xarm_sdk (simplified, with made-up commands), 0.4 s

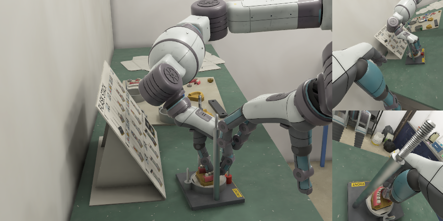R 590 157 71, -6 3 -100, -90 44 7, 4, tips 22 46 153, 30 71 155, 6 69 155. L 551 501 262, 3 -23 -97, -66 73 -19, 119, tips 22 14 152, 30 -130 154, 6 -130 154. Base. Camera 734 1163 620, -3 -93 -36, -100 4 -4
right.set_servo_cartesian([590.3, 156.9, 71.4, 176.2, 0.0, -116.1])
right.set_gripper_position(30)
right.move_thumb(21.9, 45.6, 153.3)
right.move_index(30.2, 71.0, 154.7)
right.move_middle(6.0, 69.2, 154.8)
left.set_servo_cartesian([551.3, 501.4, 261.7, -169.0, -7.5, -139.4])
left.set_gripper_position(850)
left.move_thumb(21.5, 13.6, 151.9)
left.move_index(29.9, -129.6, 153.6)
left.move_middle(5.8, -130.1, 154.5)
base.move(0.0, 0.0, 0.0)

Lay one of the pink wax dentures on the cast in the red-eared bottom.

right.set_servo_cartesian([591.3, 156.6, 120.5, 176.2, 0.0, -116.1])
right.set_gripper_position(70)
right.move_thumb(22.0, 43.0, 153.3)
right.move_index(30.2, 74.6, 154.6)
right.move_middle(6.0, 73.8, 154.6)
left.set_servo_cartesian([551.2, 501.4, 261.8, -169.0, -7.5, -139.4])
base.move(-0.1, -0.1, 0.0)
